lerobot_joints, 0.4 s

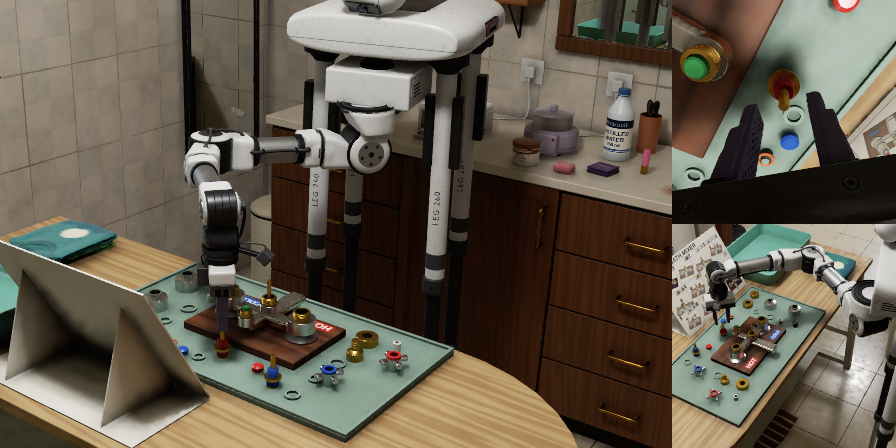R joints 54 93 -89 89 -87 91 -83, 795 -86 92, 1 1 -100, 87 48 1, 36. Torso joints 608. Base. Camera 2271 661 935, -88 -31 -36, -35 94 3
{"j1.pos": 53.7, "j2.pos": 92.8, "j3.pos": -88.8, "j4.pos": 89.3, "j5.pos": -87.2, "j6.pos": 90.7, "j7.pos": -83.3, "grip.pos": 33, "t1.pos": 607.8, "forward.pos": 0.0, "left.pos": 0.0, "turn_left.pos": 0.0}

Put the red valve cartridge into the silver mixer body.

{"j1.pos": 53.8, "j2.pos": 89.8, "j3.pos": -91.9, "j4.pos": 89.5, "j5.pos": -90.1, "j6.pos": 87.6, "j7.pos": -83.2, "grip.pos": 33, "t1.pos": 607.9, "forward.pos": 0.1, "left.pos": 0.0, "turn_left.pos": 0.0}
